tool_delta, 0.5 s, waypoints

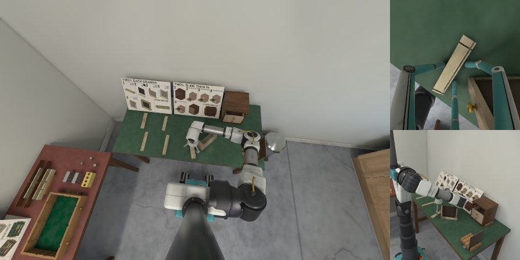R -16 1167 341, 0 100 0, 99 0 15, 60, tips 0 -37 199, 31 18 200, -31 18 199. Base. Camera 1180, 0 92 40, 100 0 0

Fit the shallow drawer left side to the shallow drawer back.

R500500501500500500490t500504500i495497500m504498500
